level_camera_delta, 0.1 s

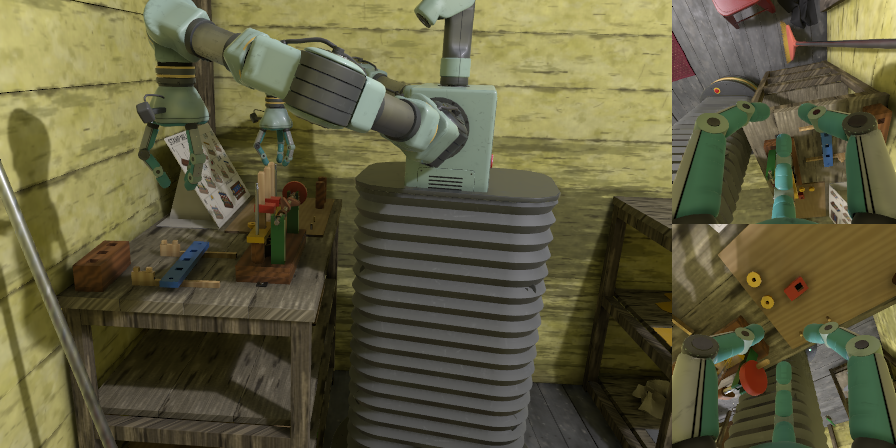R -165 283 1588, 1 100 0, 93 -1 38, 47, tips 0 -31 146, 27 15 146, -27 15 147. L -248 194 888, 0 100 0, -96 0 -27, 34, tips 0 25 146, 22 -13 146, -22 -13 147. Base. Camera 1253, 1 29 96, 100 -3 0

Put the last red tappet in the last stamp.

R501570537500491501499t500500500i500500501m500500500 L500500500500500500499t500499500i500500500m500500500 B500500500
